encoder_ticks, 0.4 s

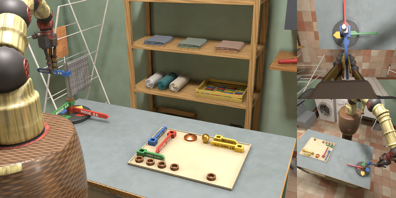R joints -17 60 15 37 0 68 122, 819 250 1071, 0 0 -100, -97 25 0, 9. Torso joints 402. Base. Camera -784 -541 1619, 90 17 -39, 17 -99 -4
1849,2725,2214,2475,2049,2824,3436,9,402,0,0,2048

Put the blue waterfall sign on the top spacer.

1849,2787,2228,2456,2048,2765,3437,0,402,0,0,2048
